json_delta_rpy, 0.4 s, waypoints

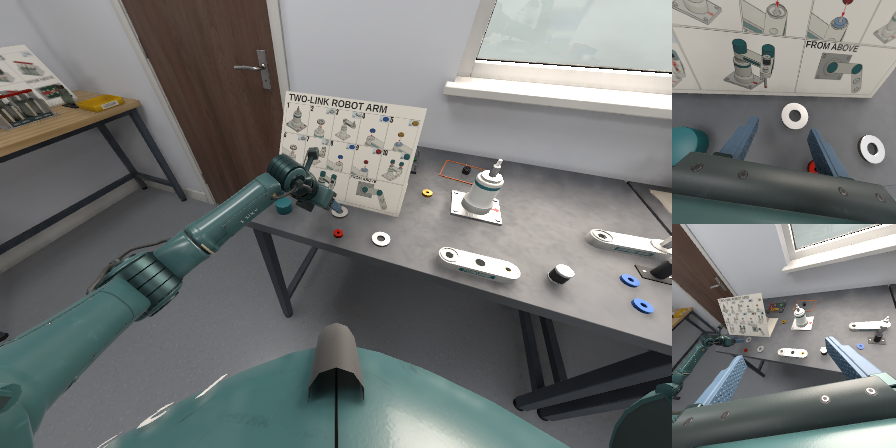R 175 -426 450, 87 12 -48, 7 -99 -13, 110. L 622 29 60, 51 -34 -79, -55 -84 0, 68. Base. Head 0 45. Camera 111 0 489, 71 0 -71, 0 -100 0

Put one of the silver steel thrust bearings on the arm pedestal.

{"right": {"position": {"x": 0.1, "y": -0.1, "z": -0.1}}, "left": {"position": {"x": 13.7, "y": -25.1, "z": 0.1}, "rotation": {"roll": -0.6, "pitch": -0.6, "yaw": -2.1}}}
